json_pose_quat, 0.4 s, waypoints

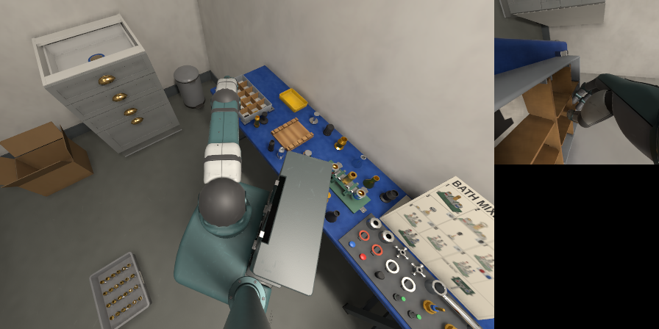R 341 -781 49, -28 -67 -69, 89 -45 8, 12, tips 16 38 123, 23 66 123, 4 64 125. Base. Head -71 62. Camera -39 112 856, 15 -44 -88, -95 -33 0
{"arm": {"position": [0.341, -0.781, 0.049], "rotation": [0.234, 0.792, 0.468, -0.315], "gripper": 0.012, "thumb": [0.016, 0.038, 0.123], "index": [0.023, 0.066, 0.123], "middle": [0.004, 0.064, 0.125]}, "base": [0.000, 0.000, 0.000], "head": [-1.239, 1.083]}

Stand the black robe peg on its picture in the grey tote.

{"arm": {"position": [0.341, -0.781, 0.077], "rotation": [0.234, 0.791, 0.468, -0.316], "gripper": 0.015, "thumb": [0.015, 0.035, 0.124], "middle": [0.004, 0.065, 0.125]}, "head": [-1.237, 1.083]}
